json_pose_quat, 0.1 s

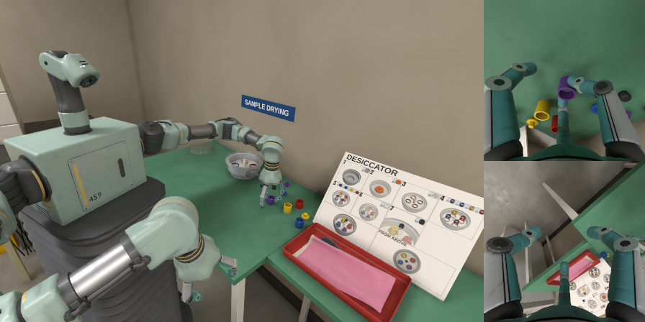R 489 -30 136, -1 39 -92, -1 92 39, 80, tips 0 -48 147, 41 24 147, -42 24 147. L 432 469 30, 0 0 -100, -86 51 0, 53, tips 0 15 147, 49 -28 147, -26 -19 150. Base. Camera 725 -332 616, -42 79 -44, 87 48 3
{"right": {"position": [0.489, -0.030, 0.136], "rotation": [0.003, 0.003, -0.980, -0.201], "gripper": 0.080, "thumb": [0.000, -0.048, 0.147], "index": [0.041, 0.024, 0.147], "middle": [-0.042, 0.024, 0.147]}, "left": {"position": [0.432, 0.469, 0.030], "rotation": [0.001, -0.497, 0.868, 0.000], "gripper": 0.053, "thumb": [0.000, 0.015, 0.147], "index": [0.049, -0.028, 0.147], "middle": [-0.026, -0.019, 0.150]}, "base": [0.000, 0.000, 0.000]}

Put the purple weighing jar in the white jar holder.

{"right": {"thumb": [0.000, -0.049, 0.147], "index": [0.042, 0.024, 0.147]}, "left": {"position": [0.432, 0.469, 0.035], "gripper": 0.038, "thumb": [0.000, 0.006, 0.143], "middle": [-0.020, -0.012, 0.148]}}
